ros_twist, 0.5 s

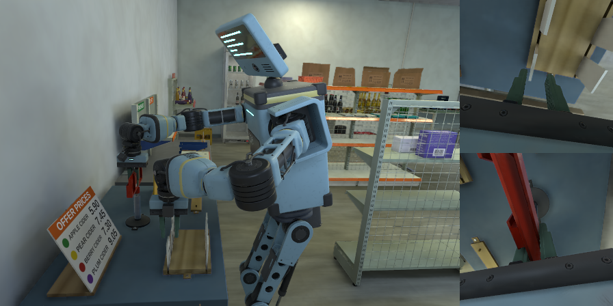R 571 -2 176, 0 -1 -100, 100 0 0, 12. L 399 306 128, 0 0 -100, -100 0 0, 30. Base. Camera 313 1137 619, -11 -96 -26, -99 10 4

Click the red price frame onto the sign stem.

right_twist: {linear: {x: 0.000, y: 0.001, z: -0.042}, angular: {x: 0.00, y: 0.00, z: 0.00}}
right_gripper: {position: 0.000}
left_twist: {linear: {x: 0.000, y: 0.000, z: 0.000}, angular: {x: 0.00, y: 0.00, z: 0.00}}
left_gripper: {position: 0.030}
cmd_vel: {linear: {x: 0.000, y: 0.000}, angular: {z: 0.000}}
